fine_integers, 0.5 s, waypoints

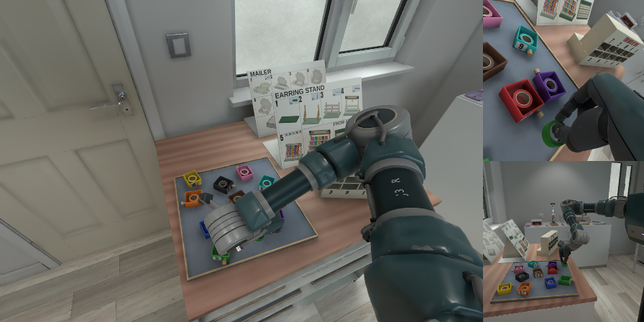R 395 -207 892, 5 -13 -99, 38 -92 14, 0, tips 15 38 123, 16 53 125, 6 45 63, -10 42 56, -22 42 51. Base. Head -23 42. Camera 130 -36 1429, 68 -28 -68, -39 -92 0
39468,-20667,89187,29505,5851,370,0,1503,3793,12345,1642,5310,12525,629,4465,6319,-994,4243,5606,-2192,4186,5066,0,0,0,-3953,7377

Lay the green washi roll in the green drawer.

41443,-10222,89187,28475,5797,698,0,1599,4785,12056,1847,4318,12186,627,4458,6295,-1002,4270,5574,-2156,4189,5056,23,25,-3,-3953,7380
